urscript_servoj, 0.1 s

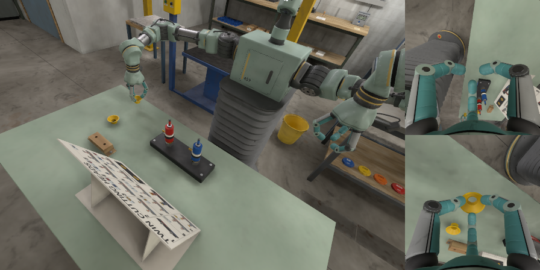R joints 78 79 -83 102 -126 104 79, 409 -490 73, 0 0 -100, -3 100 0, 35, tips 0 -23 145, 23 13 146, -24 12 146. L joints 141 67 -111 119 -108 130 45, 344 348 315, 0 -1 -100, 76 65 0, 29, tips 0 22 133, 19 -11 132, -20 -11 132. Torso joints 345. Base. Camera 915 238 685, -61 -35 -71, -60 79 13
servoj([1.3645, 1.3758, -1.4491, 1.7739, -2.1934, 1.8070, 1.3758]) # right
rq_move(193) # right
set_thumb([0.000, -0.023, 0.145]) # right
set_index([0.023, 0.013, 0.146]) # right
set_middle([-0.024, 0.012, 0.146]) # right
servoj([2.4588, 1.1718, -1.9437, 2.0741, -1.8783, 2.2685, 0.7877]) # left
rq_move(203) # left
set_thumb([0.000, 0.022, 0.133]) # left
set_index([0.019, -0.011, 0.132]) # left
set_middle([-0.020, -0.011, 0.132]) # left
set_torso([0.345])
set_base([0.000, 0.000, 0.0000])

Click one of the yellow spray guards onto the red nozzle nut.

servoj([1.3686, 1.3753, -1.4484, 1.7714, -2.1945, 1.8157, 1.3693]) # right
rq_move(219) # right
set_thumb([0.000, -0.012, 0.141]) # right
set_index([0.008, 0.004, 0.139]) # right
set_middle([-0.009, 0.005, 0.140]) # right
set_base([0.000, 0.000, 0.0002])
